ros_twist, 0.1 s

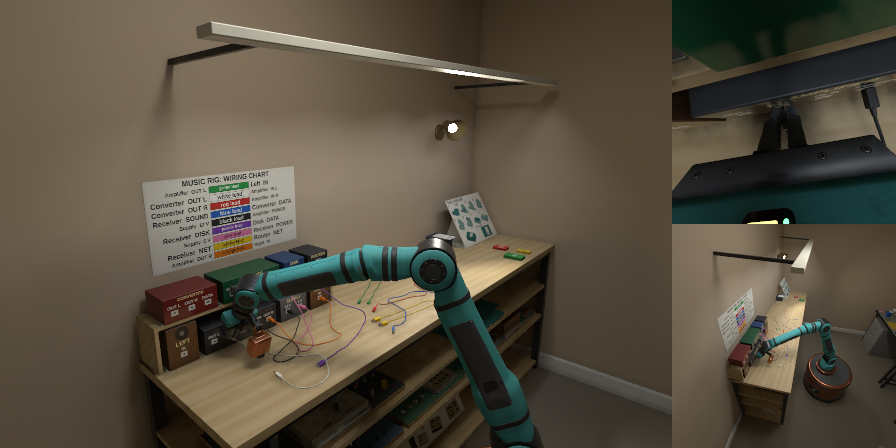R 919 272 50, 54 -8 -84, -16 -99 -1, 10. Camera -101 1122 733, 55 -80 -24, -82 -57 -1

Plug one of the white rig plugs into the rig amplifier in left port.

twist: {linear: {x: 0.001, y: -0.001, z: 0.000}, angular: {x: 0.00, y: 0.00, z: 0.00}}
gripper: {position: 0.000}
